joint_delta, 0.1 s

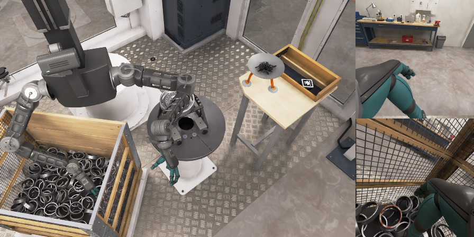R joints 37 44 -95 96 -10 -32 85, 400 -107 240, 3 14 -99, 91 41 8, 96, tips 15 -12 123, 24 105 124, 6 106 125, -10 40 66. L joints 78 71 -65 108 62 -66 91, 619 335 755, 34 -47 -81, -77 -64 5, 96, tips 15 13 123, 24 -106 124, 6 -107 125, -10 -40 66. Torso joints 265. Base. Camera 1099 339 1908, -55 9 -83, 21 98 -3

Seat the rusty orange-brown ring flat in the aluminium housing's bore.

R477453503413473528516500t500500500i500500500m499500500r500500500 L499501499501499502501500t501500500i500500500m500499500r500500500 T501 B500500500
